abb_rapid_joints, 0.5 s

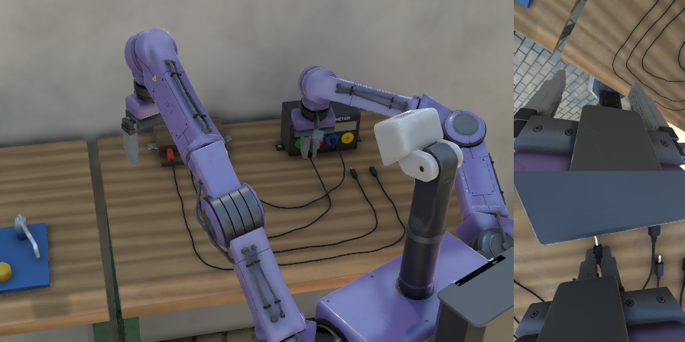R joints 119 35 71 72 -40 -110 93, 618 -243 48, 15 -7 -99, -41 -91 0, 11. L joints 147 3 15 33 53 -154 72, 543 225 284, 0 0 -100, 0 -100 0, 94. Torso joints 483. Base. Camera -641 915 1227, 63 -50 -59, -61 -79 3
T_ROB_R: MoveAbsJ [118.7,35.4,70.9,72.1,-40.0,-110.4,93.4], vmax, fine, tool0;
T_ROB_R: g_MoveTo 10.8;
T_ROB_L: MoveAbsJ [146.8,2.7,15.4,32.6,53.4,-153.8,71.6], vmax, fine, tool0;
T_ROB_L: g_MoveTo 94.0;
Set_torso [482.5];
Set_base [0.0,0.0,0.0];

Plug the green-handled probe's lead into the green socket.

T_ROB_R: MoveAbsJ [117.8,33.2,71.0,68.4,-40.6,-109.9,91.7], vmax, fine, tool0;
T_ROB_R: g_MoveTo 0.0;
T_ROB_L: MoveAbsJ [146.7,2.7,15.5,32.5,53.5,-154.0,71.8], vmax, fine, tool0;
Set_base [-0.1,0.0,0.0];
